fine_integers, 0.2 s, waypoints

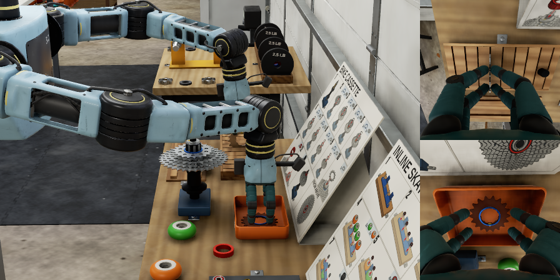R 582 -137 23, 0 0 -100, 0 -100 0, 61, tips 18 -38 120, 19 39 121, -19 39 121, -19 -38 121. L 556 246 79, 12 0 -99, 1 -100 0, 2, tips 19 8 131, 19 -10 131, -19 -8 131, -19 9 131. Base. Camera 502 -1459 682, -1 94 -35, 100 1 -2
58165,-13739,2273,31414,5,-51,6088,1836,-3834,12030,1857,3874,12091,-1857,3869,12088,-1857,-3806,12064,55642,24572,7945,-31343,-108,-1874,156,1874,816,13130,1857,-960,13126,-1857,-828,13142,-1857,948,13112,0,0,0

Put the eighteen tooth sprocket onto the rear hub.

58201,-13702,3296,31418,7,-72,6058,1838,-3814,12033,1857,3818,12067,-1857,3802,12057,-1857,-3771,12039,55588,24603,7923,-31342,-109,-1875,0,1874,456,13123,1857,-599,13125,-1857,-424,13134,-1857,587,13110,10,-33,-3
